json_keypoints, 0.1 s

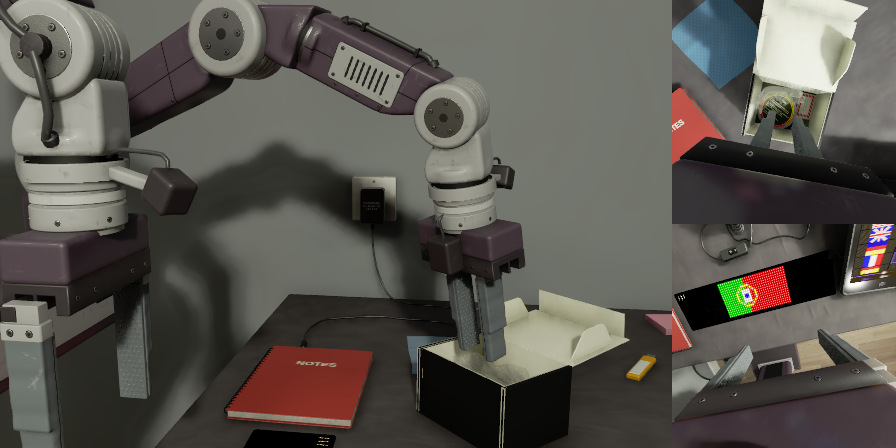R 287 -165 876, 0 0 -100, 0 -100 0, 110. L 581 132 839, 15 13 -98, 67 -74 0, 29. Camera 540 -561 1096, -17 97 -18, 98 18 -1
{"right": {"points": [287.3, -165.3, 995.7, 287.1, -100.4, 875.6, 287.2, -230.4, 875.7]}, "left": {"points": [562.9, 116.7, 956.5, 597.1, 114.3, 838.9, 563.9, 150.7, 838.8]}}

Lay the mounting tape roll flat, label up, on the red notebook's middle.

{"right": {"points": [288.0, -164.8, 995.5, 287.9, -100.0, 875.4, 287.9, -230.0, 875.5]}, "left": {"points": [565.8, 130.6, 923.5, 587.4, 122.1, 804.1, 559.9, 151.7, 803.8]}}
